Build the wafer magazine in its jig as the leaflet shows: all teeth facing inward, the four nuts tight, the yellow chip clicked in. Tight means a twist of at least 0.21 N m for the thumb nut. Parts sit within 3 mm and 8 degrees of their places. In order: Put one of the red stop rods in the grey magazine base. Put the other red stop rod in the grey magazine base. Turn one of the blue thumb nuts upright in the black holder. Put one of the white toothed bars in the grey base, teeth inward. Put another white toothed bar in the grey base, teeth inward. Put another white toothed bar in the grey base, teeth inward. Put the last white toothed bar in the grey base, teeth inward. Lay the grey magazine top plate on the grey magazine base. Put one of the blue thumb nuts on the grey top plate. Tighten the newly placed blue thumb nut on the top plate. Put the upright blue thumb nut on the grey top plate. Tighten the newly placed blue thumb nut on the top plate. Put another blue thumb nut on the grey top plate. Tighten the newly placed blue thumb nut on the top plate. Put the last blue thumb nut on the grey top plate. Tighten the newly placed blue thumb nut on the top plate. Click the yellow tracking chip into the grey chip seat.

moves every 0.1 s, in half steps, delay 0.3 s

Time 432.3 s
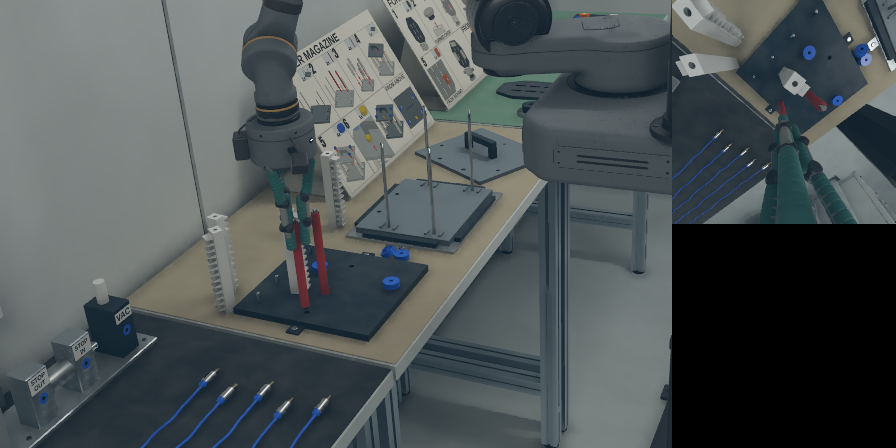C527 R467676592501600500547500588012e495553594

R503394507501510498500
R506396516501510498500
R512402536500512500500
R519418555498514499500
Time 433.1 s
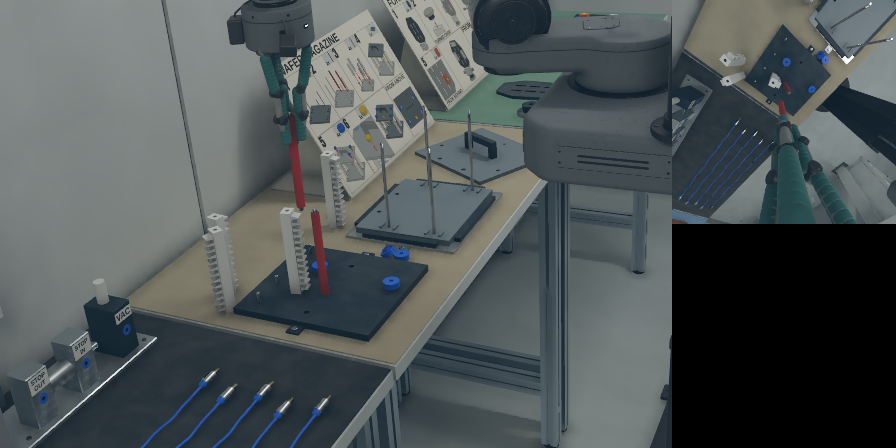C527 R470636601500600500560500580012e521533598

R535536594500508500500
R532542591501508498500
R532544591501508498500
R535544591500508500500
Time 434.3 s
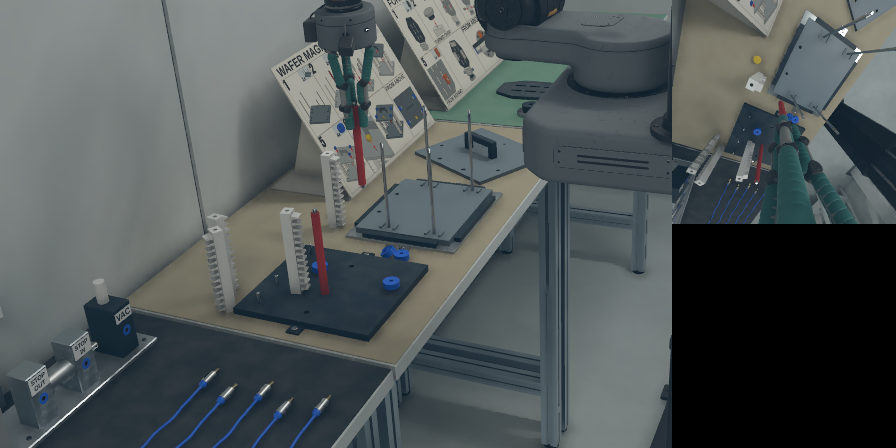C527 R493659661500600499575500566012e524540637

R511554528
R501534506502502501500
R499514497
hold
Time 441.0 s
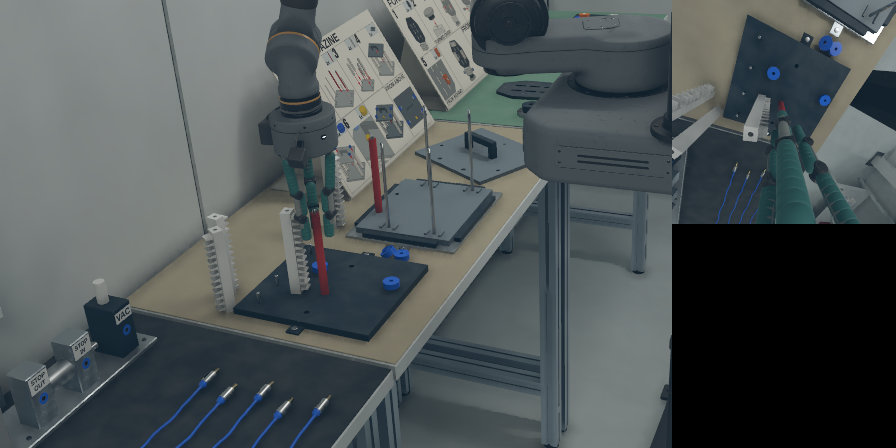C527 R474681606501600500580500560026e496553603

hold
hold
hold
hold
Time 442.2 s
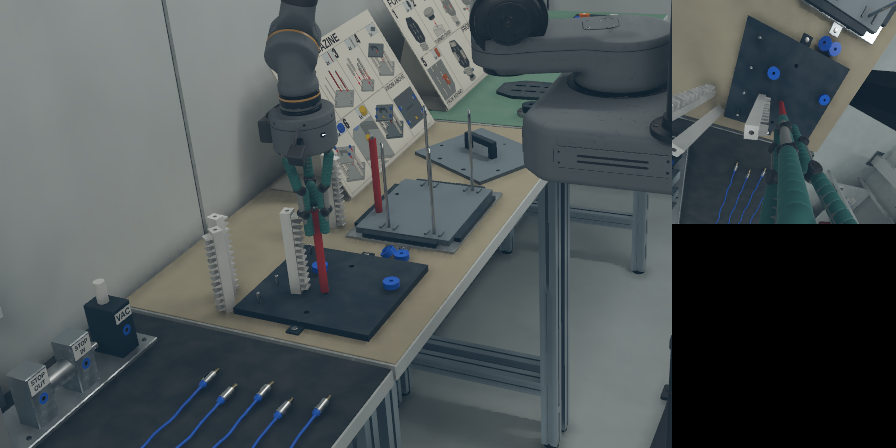C527 R474679606500600500580500560012e497552603

R530432579
R532438587
R534442588
R535444591
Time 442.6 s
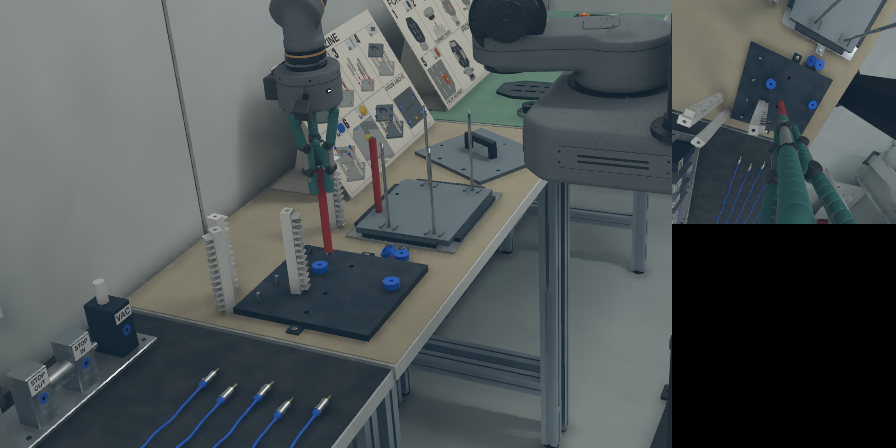C527 R478664616500600500580500561012e508542608

R536444592
R536448592
R535448594
R535448594
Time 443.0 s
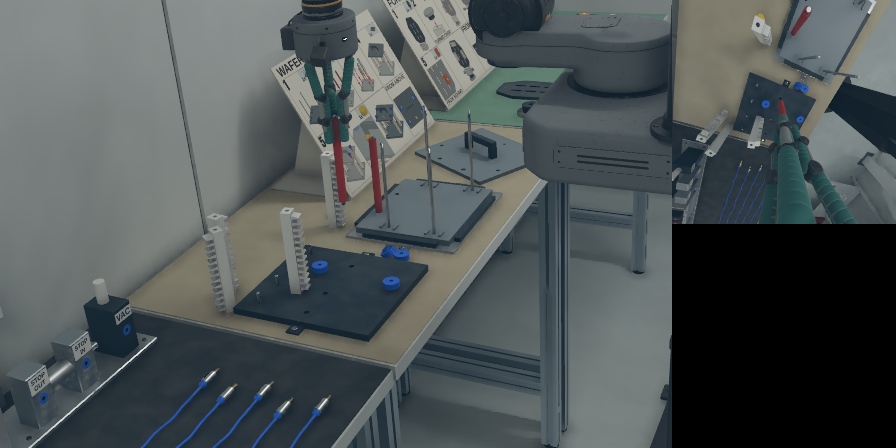C527 R485651635500600499580500561012e522535618

R534448593
R535450594
R537454595
R539466598
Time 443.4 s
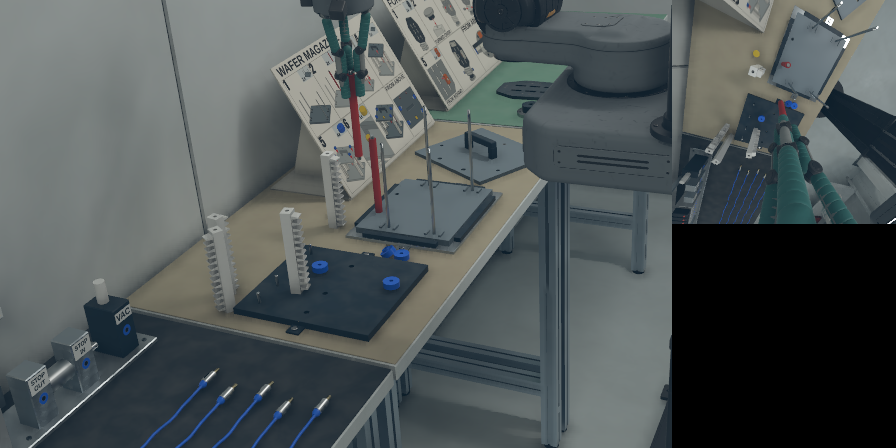C527 R493640655500600499580500561012e532533627

R539486598
R534522593
R529556580
R520584558
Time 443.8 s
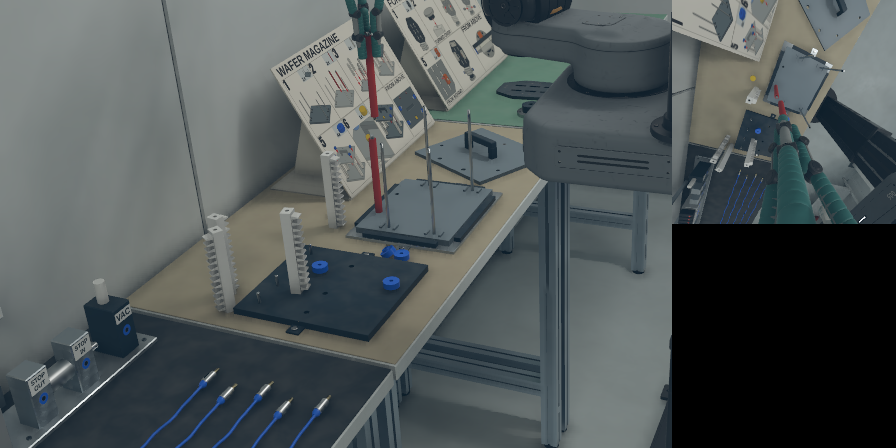C527 R501631676500600499580500561012e539533637

R512600534
R503608514
R501610503
R498606499
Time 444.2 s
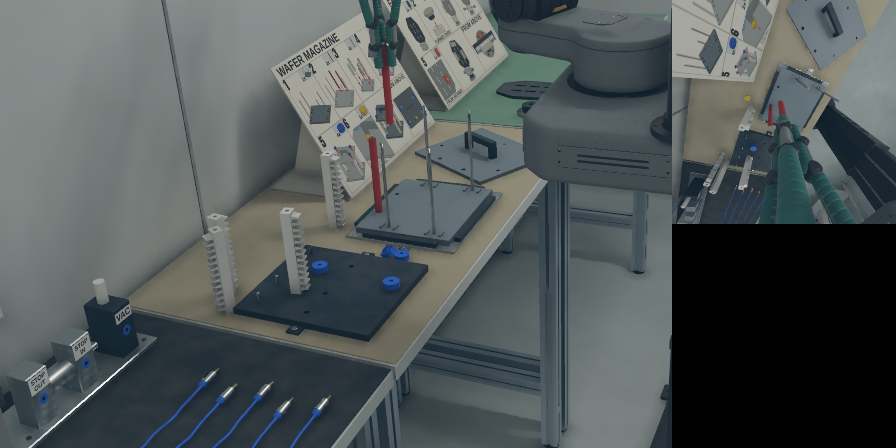C527 R507644691501600498580500561012e538539651

R497596498
R498570496
R498542496
R498518496
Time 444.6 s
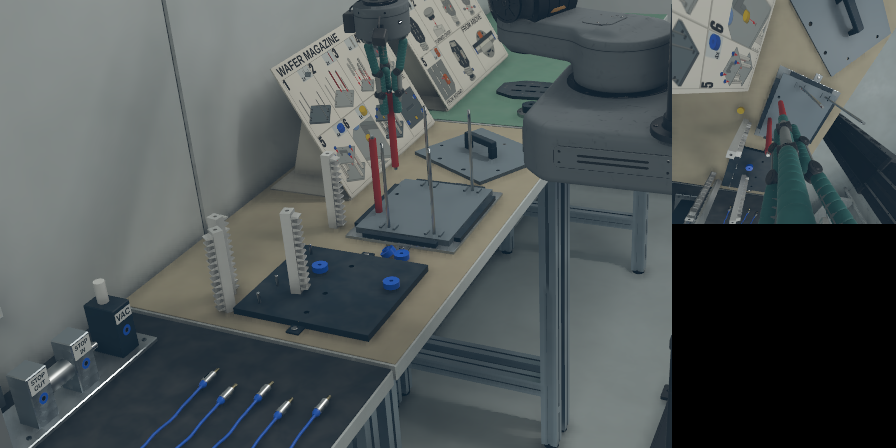C527 R508668693501600499580500561012e532549661

R499506497
hold
hold
hold
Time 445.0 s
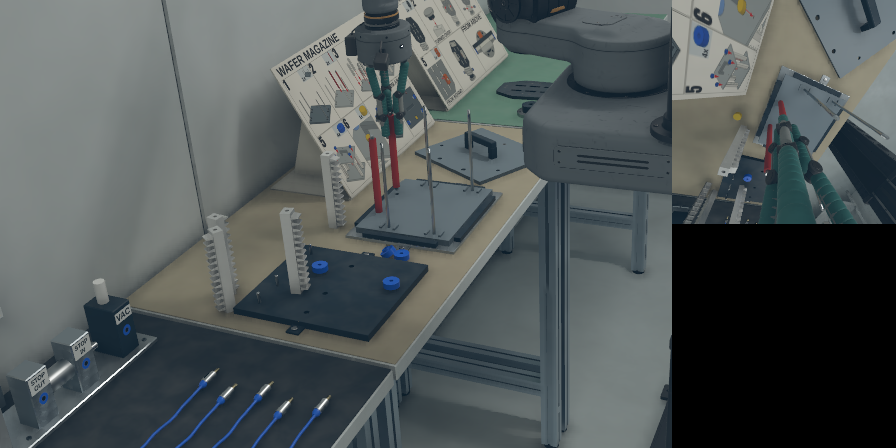C527 R507676693500600500580500560012e528555665

R499502497
R499506497497500501500
R500510500
R501510503500500500500
R499508502
R498508499
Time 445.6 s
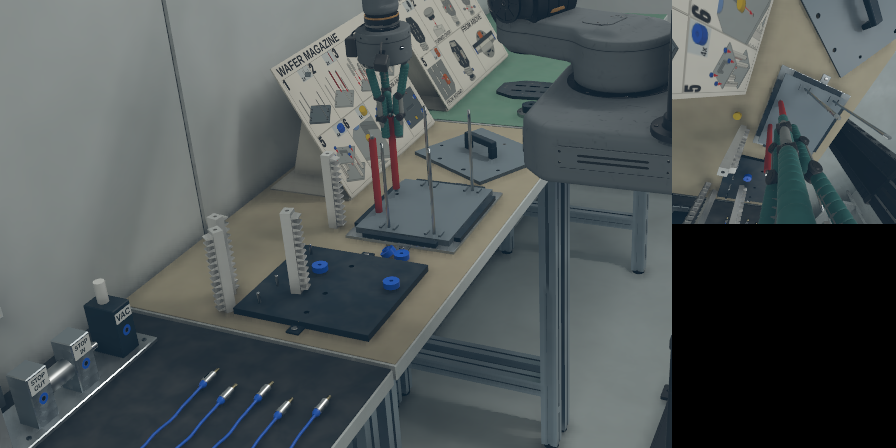C527 R507677692500600499580500560012e528555665

R499508497
R500508500
R500506500
hold
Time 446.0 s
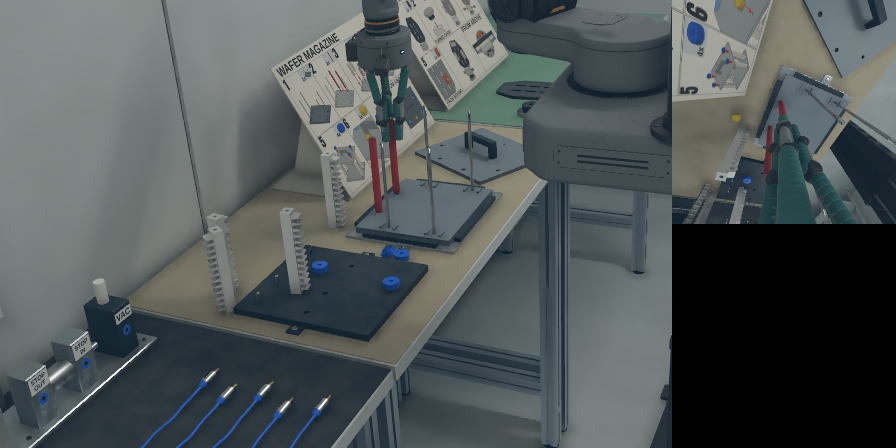C527 R507679692500600499580500560012e528557666

hold
R499500502
hold
R500500500
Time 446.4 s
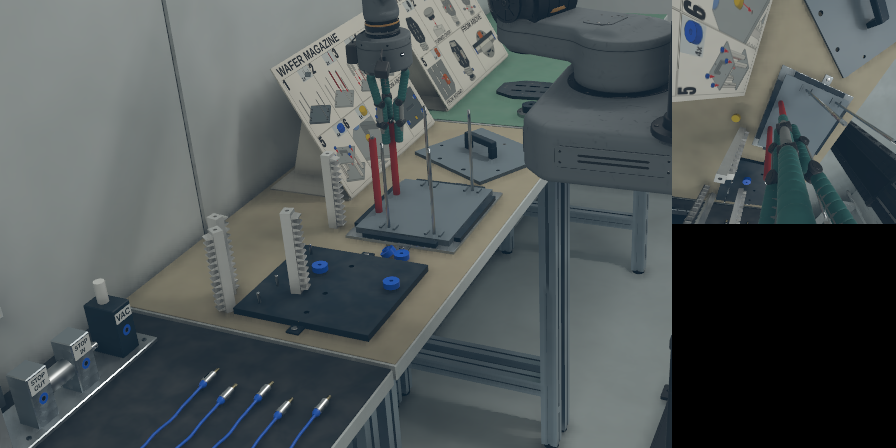C527 R507680692500600499580500560012e527557666

hold
R500500500500500500517
hold
hold
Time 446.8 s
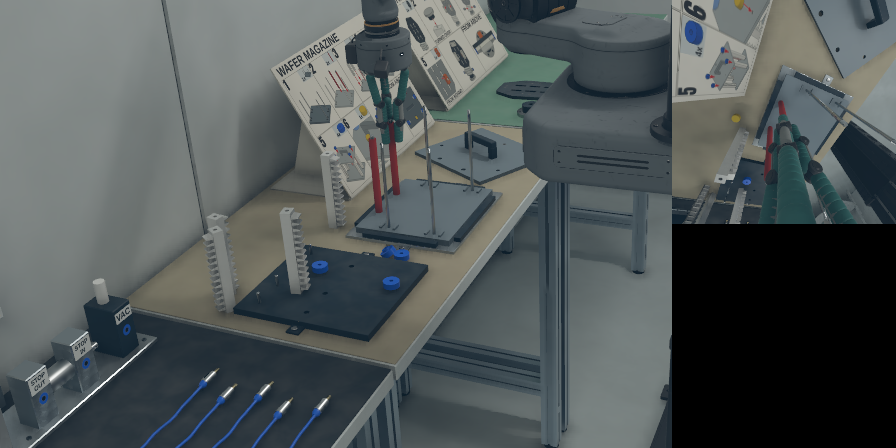C527 R507680692500600499580500560012e527557666

hold
hold
hold
hold
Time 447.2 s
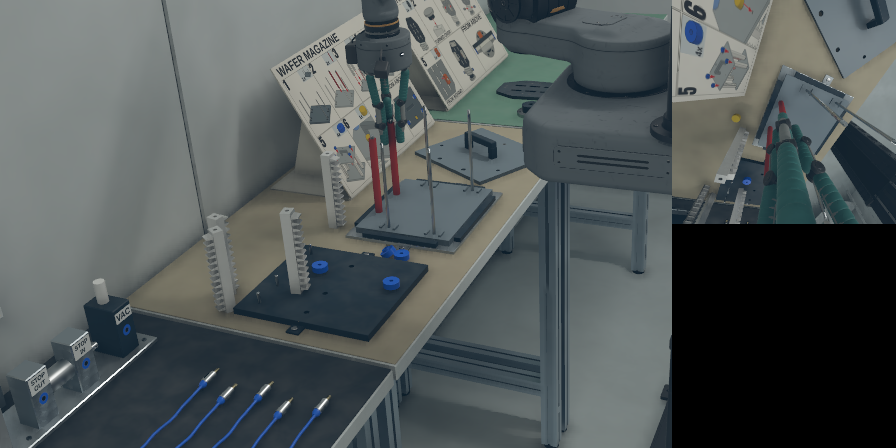C527 R507680692500600499580500561023e527558666

hold
R500488500
R501472498
R501446498
R500424493498496499503
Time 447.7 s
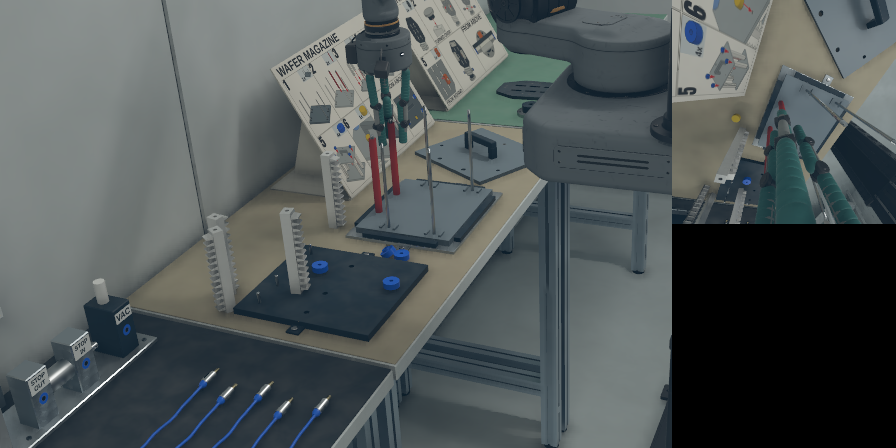C527 R507679692500600499580500560029e527558666

R496422465495486492500
R493434434494478487504
R487460409492472483500
R486482396490470482503
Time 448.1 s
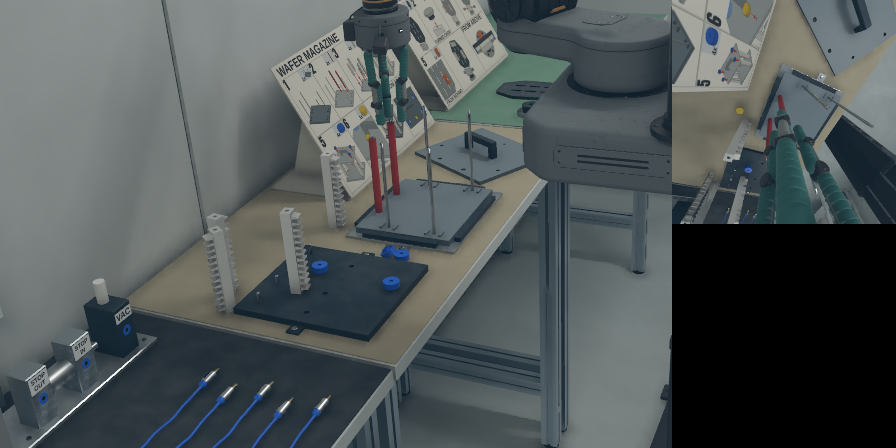C527 R507666691501600498578500562031e531551662

R484494390487470483500
R485498393486472484500
R487502394486472484500
R487510394486472484504
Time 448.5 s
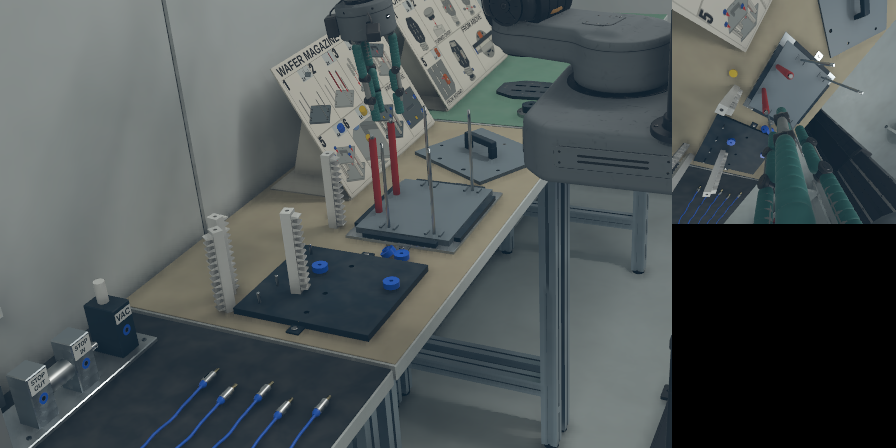C527 R504659671513599494563496577036e527544649

R487534404485472486500
R489560424484476488500
R494584454486480489500
R497598479490484494500
